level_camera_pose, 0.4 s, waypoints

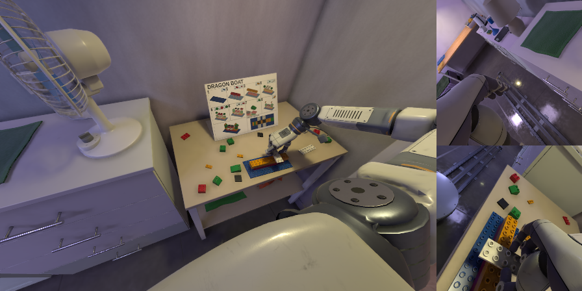R 263 531 421, 0 100 0, -97 0 -24, 16, tips 17 25 107, 17 67 108, 6 45 63, -10 42 56, -22 42 51. L -344 79 41, -1 100 -6, 100 2 4, 96, tips 15 12 123, 21 -106 124, 4 -106 125, -13 -107 122, -28 -104 102. Base. Head -29 48. Camera 601, 0 74 67, 100 0 0
R566633355500600500403500476016t500500500i500500500m500500500r500500500l500500500 L414520260499600494600502504096t500500500i500500500m500500500r500500500l500500500 B500500500 E500500

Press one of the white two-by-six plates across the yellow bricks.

R564636354500600500404500471001t499504498i501493497
